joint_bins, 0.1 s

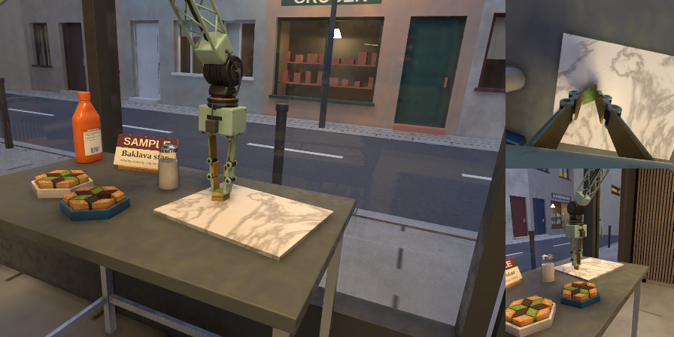R joints 6 45 94 0 41 0, 857 -91 62, 0 0 -100, -10 -99 0, 32. Torso joints 223. Base. Camera -41 -590 420, 88 39 -28, 42 -91 5

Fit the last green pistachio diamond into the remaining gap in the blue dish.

128 125 128 128 131 128 47 128 128 128 128
